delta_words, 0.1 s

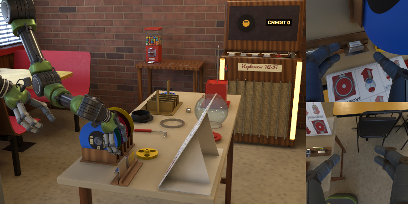R -346 377 1072, 72 67 -19, -25 0 -97, 66, tips 0 -42 145, 12 41 147, -12 41 147. L -142 586 1372, 32 93 18, 38 -30 88, 65, tips 0 41 145, 12 -41 147, -12 -41 147. Base. Camera 690, 0 28 96, 100 2 0

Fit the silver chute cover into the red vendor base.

R right 0 tipaway 0 open 1t500500500i500500500m500500500 L right 10 down 28 away 5 tipaway 1 cw 2 open 1t500500500i500500500m500500500 B500500500
